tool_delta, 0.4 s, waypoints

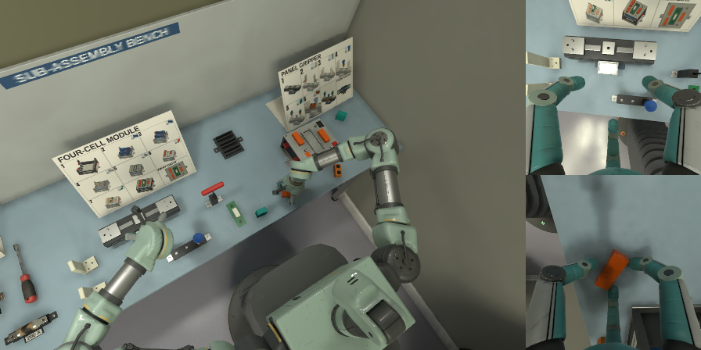R 237 1199 450, 0 100 0, -1 0 100, 52, tips 0 -34 146, 29 17 147, -30 17 147. L -254 982 212, -27 92 29, 43 -15 89, 92, tips 0 54 147, 46 -27 147, -46 -27 147. Base. Camera 1218, 9 91 40, 99 -10 0

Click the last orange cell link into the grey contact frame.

R500500500500500500467t500520500i490494499m510494500 L500500500500500500501t500500500i501499500m499499500 B500500500
